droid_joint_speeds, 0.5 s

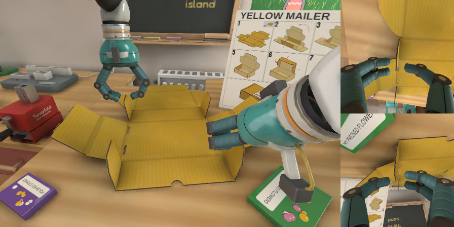R joints 70 54 -82 134 19 -84 7, 430 -121 67, 64 7 -77, -9 100 1, 27, tips 0 -22 129, 12 21 131, -12 22 130. L joints 101 30 -103 49 -65 72 -51, 592 120 64, -10 -1 -99, 8 -100 0, 27, tips 0 22 129, 12 -21 130, -12 -21 130. Torso joints 460. Base. Head 0 32. Camera 196 0 267, 85 0 -53, 0 -100 0

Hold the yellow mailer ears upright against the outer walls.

[-0.04, -0.05, -0.08, -0.09, -0.10, 0.05, 0.04, 0.90, 0.000, 0.010, -0.003, 0.000, -0.013, -0.001, 0.000, -0.013, -0.001, -0.07, -0.07, 0.00, -0.10, -0.02, -0.04, -0.04, 0.88, 0.000, -0.006, 0.000, 0.000, 0.011, 0.000, 0.000, 0.011, 0.000, 0.000, 0.000, 0.000, 0.000, 0.00, 0.00]
